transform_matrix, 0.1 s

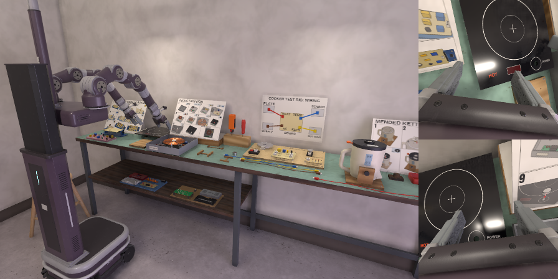R 691 -153 105, 61 6 -79, 1 -100 -7, 94. L 654 82 114, 41 -35 -84, -38 -91 19, 94. Base. Camera -838 -1312 575, 86 43 -29, 44 -90 -1
right matrix: 0.789 0.005 0.614 0.691 -0.037 -0.998 0.056 -0.153 0.613 -0.067 -0.787 0.105; gripper: 0.094
left matrix: 0.830 -0.376 0.412 0.654 -0.239 -0.907 -0.346 0.082 0.504 0.188 -0.843 0.114; gripper: 0.094
base: 0.000 0.000 0.000

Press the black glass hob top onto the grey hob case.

right matrix: 0.788 0.003 0.615 0.699 -0.041 -0.997 0.058 -0.142 0.614 -0.071 -0.786 0.105
left matrix: 0.833 -0.382 0.401 0.668 -0.242 -0.902 -0.356 0.064 0.498 0.200 -0.844 0.101
